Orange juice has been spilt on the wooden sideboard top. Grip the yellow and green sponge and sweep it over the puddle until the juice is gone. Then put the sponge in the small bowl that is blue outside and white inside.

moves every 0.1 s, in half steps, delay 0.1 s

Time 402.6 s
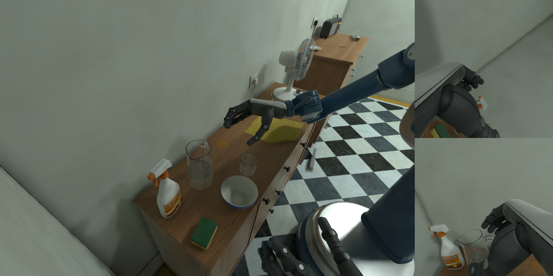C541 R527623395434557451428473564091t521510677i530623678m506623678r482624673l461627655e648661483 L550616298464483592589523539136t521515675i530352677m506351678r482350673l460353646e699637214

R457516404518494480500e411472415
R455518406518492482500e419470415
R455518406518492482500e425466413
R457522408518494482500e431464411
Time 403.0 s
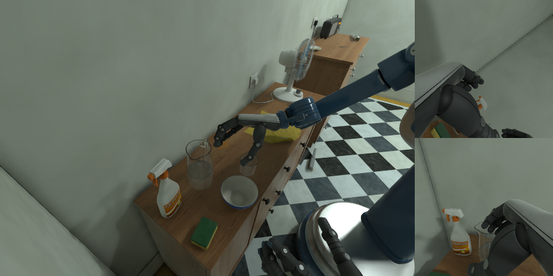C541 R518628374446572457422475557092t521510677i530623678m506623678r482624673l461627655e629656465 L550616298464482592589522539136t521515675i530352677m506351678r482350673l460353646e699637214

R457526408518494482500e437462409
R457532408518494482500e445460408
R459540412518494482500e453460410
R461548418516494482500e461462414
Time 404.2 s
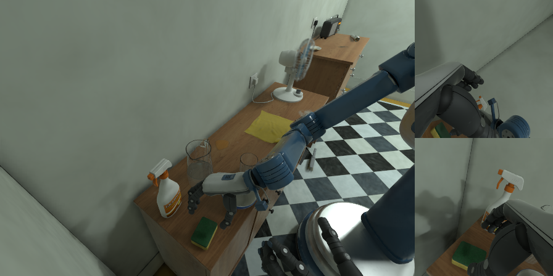C541 R497662334471593475412485544092t521510677i530623678m506624678r482624673l461627655e610640423 L550616298464483592589523539136t521515675i530352677m506351678r482350673l460353646e699637214

hold
hold
hold
hold
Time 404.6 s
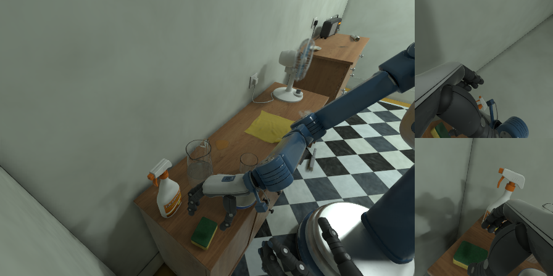C541 R497663334471592475412484544092t521510677i530623678m506624678r482624673l461627655e611641423 L550616298464483592589523539136t521515675i530352677m506351678r482350673l460353646e699637214

hold
R502496504
hold
R502496504
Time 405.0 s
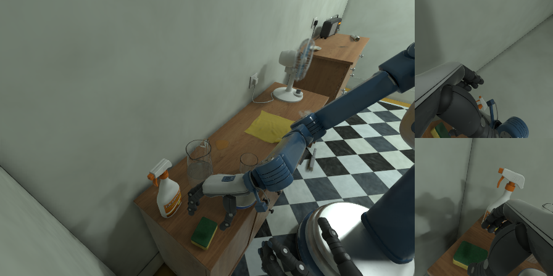C541 R497663334471592475412484545092t521510677i530623678m506624678r482624673l461627655e611641423 L550616298464483592589523539136t521515675i530352677m506351678r482350673l460353646e699637214

hold
hold
R498514498
R492532492500502500500
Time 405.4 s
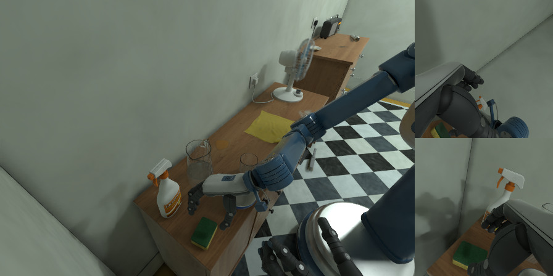C541 R497663334471592474412484545092t521510677i530623678m506624678r482624673l461627655e611641423 L550616298464483592589523539136t521515675i530352677m506351678r482350673l460353646e699637214

R488548486
R486552482498502500500
R486556484498504500500e502496470
R488554484500504502500e494486478
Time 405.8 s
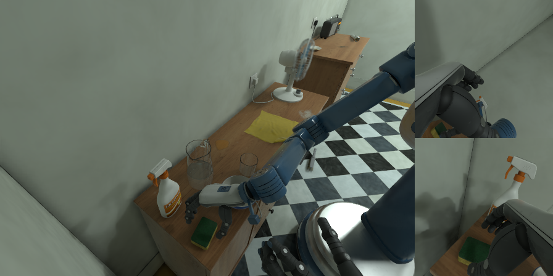C541 R494674331471592475412486546092t521510677i530623678m506624678r482624673l461627655e612642419 L549616298464483592589522539136t521515675i530352677m506351678r482350673l460353646e699637214

R490542490e486478488
R492528494e490482490
R496512500
hold
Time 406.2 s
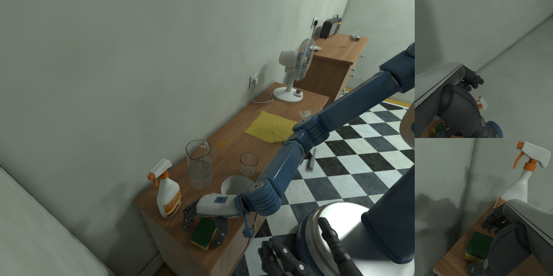C541 R491683328470592476413485547092t521510677i530623678m506624678r482624673l461627655e610639416 L550616298464483592589523539136t521515675i530352677m506351678r482350673l460353646e699637214

hold
hold
R502500502t500504500i500497500m500497500r500497500l500497500
R502504502t500505500i500496500m500495500r500495500l500495500
